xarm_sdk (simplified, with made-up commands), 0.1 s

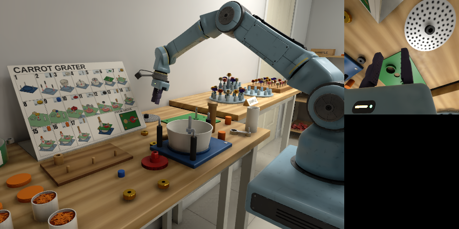R 720 -5 106, 10 25 -96, 91 -41 -1, 37. Camera -3 691 328, 64 -72 -28, -75 -67 2
arm.set_servo_cartesian([719.9, -4.8, 105.7, -179.4, -15.8, 65.5])
arm.set_gripper_position(436)

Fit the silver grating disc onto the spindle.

arm.set_servo_cartesian([765.2, -22.2, 89.0, -180.1, -15.1, 57.6])
